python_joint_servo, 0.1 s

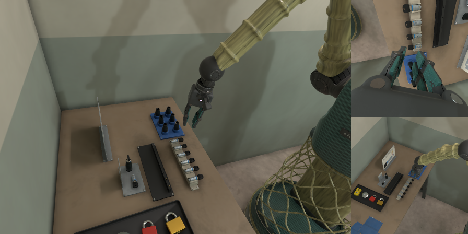R joints 150 -3 -12 114 10 -27 104, 708 -324 139, 17 -9 -98, 85 -49 19, 27. Torso joints 542. Base. Camera 1097 240 676, -39 -69 -61, -90 43 9
arm.servo_j([2.620, -0.044, -0.202, 1.985, 0.169, -0.471, 1.810])
arm.gripper.move(0.027)
torso.move(0.542)
base.move(0.000, 0.000, 0.000)

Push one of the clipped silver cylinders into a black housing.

arm.servo_j([2.611, 0.026, -0.173, 2.037, 0.157, -0.288, 1.923])
